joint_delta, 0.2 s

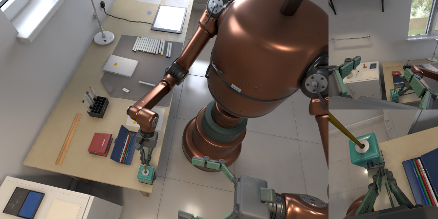R joints 33 5 -14 78 -156 80 158, 637 14 41, 32 31 -89, 71 -71 1, 12. L joints 25 61 3 102 -72 49 -55, 617 254 514, 64 -75 -18, -76 -57 -32, 138. Torso joints 442. Camera 708 289 1027, -28 -42 -87, -83 55 0

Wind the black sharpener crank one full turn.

R484485477531483511525490 L498500501502500499500500
